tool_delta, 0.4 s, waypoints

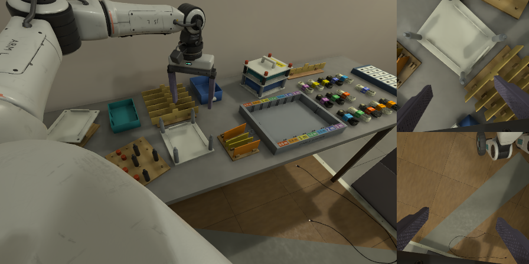R 491 286 -156, 0 100 0, -54 0 84, 128. L -21 394 534, 0 100 0, -96 0 26, 117. Base. Head 40 46. Camera 504, 0 72 70, 100 0 0

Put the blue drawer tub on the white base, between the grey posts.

R498499500500500501500 L500500498500500500501 B500500500 E499500
